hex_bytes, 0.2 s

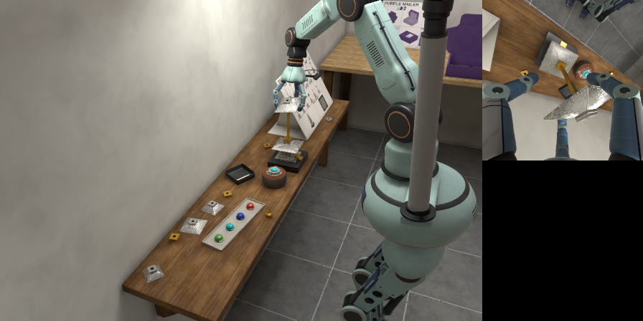R 155 713 1488, -12 96 -24, -41 -27 -87, 85, tips 0 -50 147, 43 25 147, -45 25 147. Base. Camera 961, -3 54 84, 100 5 0

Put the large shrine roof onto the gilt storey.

7F57DE86A8008008006C18008008007FB7F27F38048047F4800800800
